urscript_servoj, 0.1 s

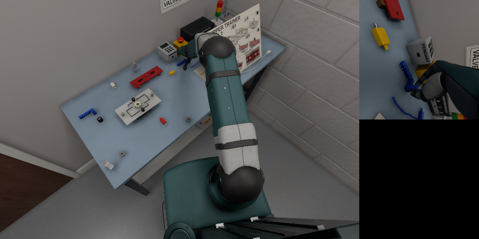R joints 0 62 70 -1 -44, 819 -18 36, 32 -42 -85, 83 55 4, 2, tips 15 34 125, 16 58 126, 6 43 74. Torso joints 597. Base. Camera 5 163 751, 48 -8 -87, -15 -99 0
servoj([0.0074, 1.0822, 1.2235, -0.0224, -0.7738])
rq_move(250)
set_thumb([0.015, 0.034, 0.125])
set_index([0.016, 0.058, 0.126])
set_middle([0.006, 0.043, 0.074])
set_torso([0.597])
set_base([0.000, 0.000, 0.0000])

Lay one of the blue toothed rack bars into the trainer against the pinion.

rq_move(254)
set_thumb([0.016, 0.041, 0.122])
set_index([0.017, 0.050, 0.124])
set_middle([0.006, 0.043, 0.071])
